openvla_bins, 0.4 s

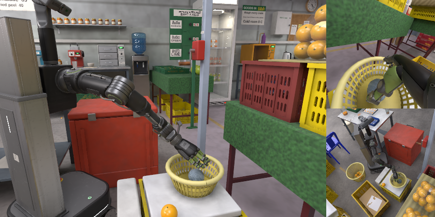R 166 244 961, 42 75 52, 64 16 -75, 83, tips 17 -8 110, 25 114 103, 7 117 105, -11 108 107, -31 106 85. Camera 969, -1 -97 -26

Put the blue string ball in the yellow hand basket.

100 83 119 140 131 111 255 128 128 128 128 124 131 128 124 131 128 128 129 129 124 131
